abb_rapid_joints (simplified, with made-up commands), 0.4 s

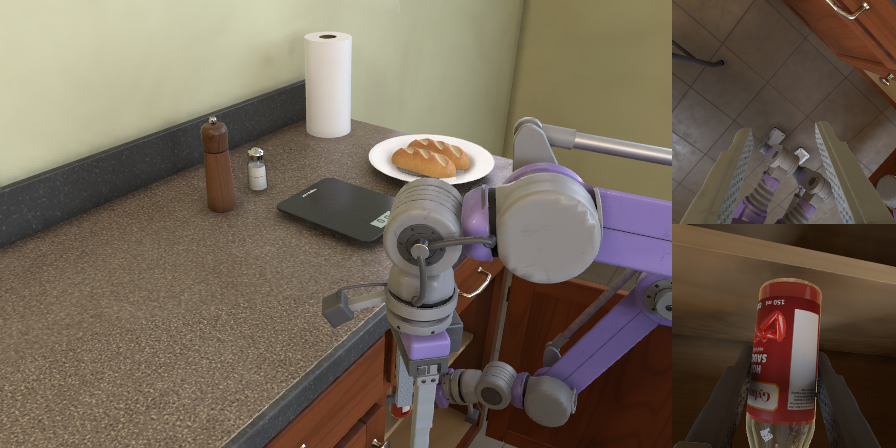R joints -8 68 144 0 17 -2, 694 -56 493, 87 14 -47, -16 99 0, 46. L joints 24 10 73 4 80 -157, 428 364 949, -1 0 -100, 73 -68 -1, 52. Torso joints 140. Camera 209 784 1455, 53 -69 -49, -79 -61 0
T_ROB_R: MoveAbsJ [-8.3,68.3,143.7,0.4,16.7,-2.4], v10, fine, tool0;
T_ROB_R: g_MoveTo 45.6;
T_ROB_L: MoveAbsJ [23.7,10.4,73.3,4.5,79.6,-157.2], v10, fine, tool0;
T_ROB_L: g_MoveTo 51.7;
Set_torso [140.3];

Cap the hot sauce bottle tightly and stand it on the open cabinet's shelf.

T_ROB_R: MoveAbsJ [-7.2,74.5,132.0,2.1,16.4,-3.7], v200, fine, tool0;
T_ROB_R: g_MoveTo 35.5;
T_ROB_L: MoveAbsJ [23.7,10.4,73.4,4.5,79.7,-157.3], v10, fine, tool0;
T_ROB_L: g_MoveTo 52.2;
